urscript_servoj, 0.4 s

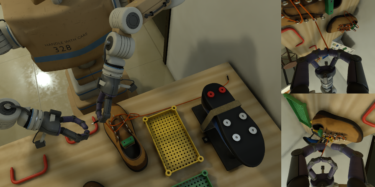R joints 119 34 -94 91 -46 20 -33, 530 -68 171, 31 69 -65, -86 -8 -50, 13, tips 0 -15 130, 0 14 131. L joints 129 17 -97 91 -47 5 -11, 529 -22 210, 49 -59 -64, 82 7 57, 0, tips 0 8 131, 0 -8 131. Torso joints 300. Base. Camera 802 29 794, -45 15 -88, 42 91 -5
servoj([2.0802, 0.5891, -1.6446, 1.5826, -0.8022, 0.3554, -0.5784]) # right
rq_move(229) # right
set_thumb([0.000, -0.015, 0.130]) # right
set_index([0.000, 0.014, 0.131]) # right
servoj([2.2448, 0.2989, -1.6921, 1.5910, -0.8170, 0.0874, -0.1969]) # left
rq_move(255) # left
set_thumb([0.000, 0.008, 0.131]) # left
set_index([0.000, -0.008, 0.131]) # left
set_torso([0.300])
set_base([0.000, 0.000, 0.0000])

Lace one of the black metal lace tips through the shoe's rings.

servoj([2.2003, 0.5057, -1.6626, 1.3857, -0.9241, 0.5379, -0.5901]) # right
servoj([2.3790, 0.3240, -1.6774, 1.4927, -0.7826, 0.1426, -0.3195]) # left
set_thumb([0.000, -0.004, 0.121]) # left
set_index([0.000, 0.011, 0.117]) # left
set_base([0.000, 0.000, 0.0001])
